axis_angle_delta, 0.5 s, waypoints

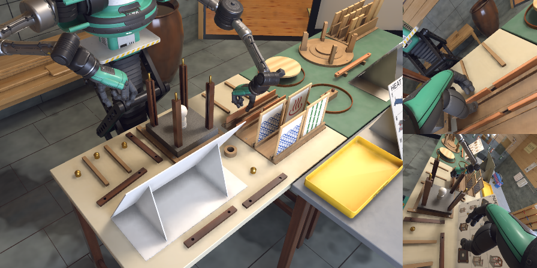R 433 -278 322, -1 0 -100, 41 91 -1, 38, tips 15 21 124, 24 73 125, 6 73 125, -10 40 66, -21 39 59. L 471 241 59, -2 -1 -100, 100 1 -2, 24, tips 15 -28 124, 23 -66 125, 7 -66 125, -10 -40 66, -21 -39 60. Base. Camera 1241 -667 980, -55 49 -67, 66 75 1

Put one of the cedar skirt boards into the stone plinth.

right position: 0.1 0.0 0.0; gripper: 3.8; thumb: 0.0 0.0 0.0; index: 0.0 0.0 -0.1; middle: -0.1 0.0 -0.1; ring: 0.0 0.0 0.0; little: 0.0 0.0 0.0
left position: -0.1 0.0 -1.2; rotation: -0.37 -0.91 -0.19 0.1; gripper: 1.7; thumb: 0.0 -0.5 0.0; index: 0.0 0.3 0.0; middle: 0.0 0.4 0.0; ring: 0.0 0.0 0.1; little: 0.0 0.1 -0.1
base: 0.0 0.0 0.0
